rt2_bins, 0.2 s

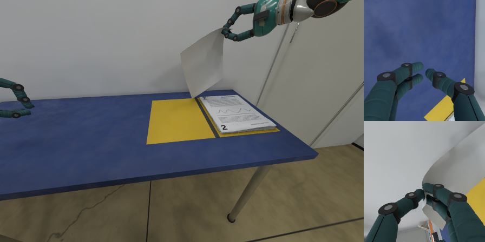R 733 -163 1056, 72 66 -22, -16 -15 -98, 0, tips 0 -8 147, 12 5 147, -12 4 148. L 504 458 868, 47 -18 -86, 81 -29 50, 3, tips 0 11 145, 12 -10 147, -12 -9 147. Base. Head 0 35. Camera 196 0 1037, 82 0 -57, 0 -100 0

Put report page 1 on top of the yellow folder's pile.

0 107 109 106 119 136 128 255 128 128 128 128 128 128 128 128 128 128 128 128 128 128 128 248 128 128 128 128 128 128 128 128 128 128 128 128 128 128
